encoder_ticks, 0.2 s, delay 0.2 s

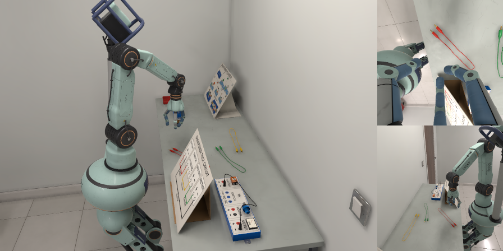R joints -35 -3 127 -7 57 76, 250 166 203, -8 -9 -99, 80 -60 -1, 41, tips 0 -51 147, 15 9 147, -15 9 147. Torso joints 279. Base. Camera 150 -1453 1054, 9 88 -47, 99 -13 -4
1649,2016,3491,1968,2691,2913,41,0,-51,147,15,9,147,-15,9,147,279,0,0,2048

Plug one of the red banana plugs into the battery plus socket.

1607,2154,3532,1952,2519,3102,41,0,-51,146,15,9,147,-14,9,147,279,0,0,2048
